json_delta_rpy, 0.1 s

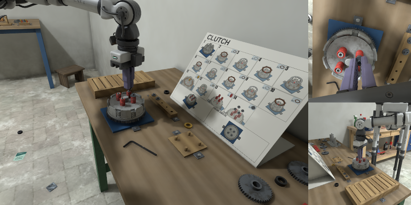R 605 -205 114, 0 0 -100, 95 -30 0, 8. Base. Camera 71 -459 392, 83 25 -51, 31 -95 5

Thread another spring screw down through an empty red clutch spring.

{"arm": {"position": {"x": -0.1, "y": 0.0, "z": -1.9}, "grip": 0.00}}
